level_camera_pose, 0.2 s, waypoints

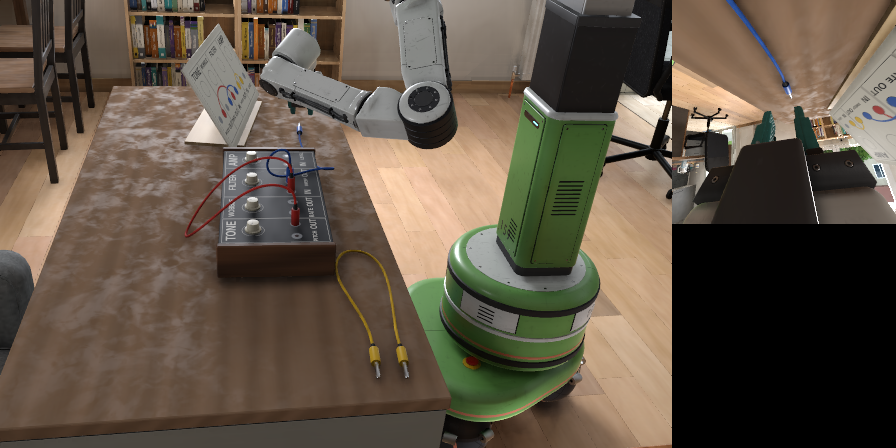R -47 566 1506, 4 76 65, -100 0 6, 30. Base. Camera 655, 3 50 86, 100 -6 0
R488642626504576565400500506030 B500500500

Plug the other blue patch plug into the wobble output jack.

R487647633496570572400500495030
